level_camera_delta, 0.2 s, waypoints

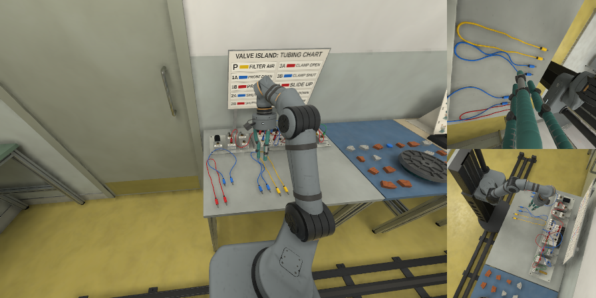R 188 514 486, 8 93 -36, 94 -19 -29, 28. Base. Head -5 44. Camera 635, 0 69 72, 100 0 0

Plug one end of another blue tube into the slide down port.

R478539455475498495500 B500499500
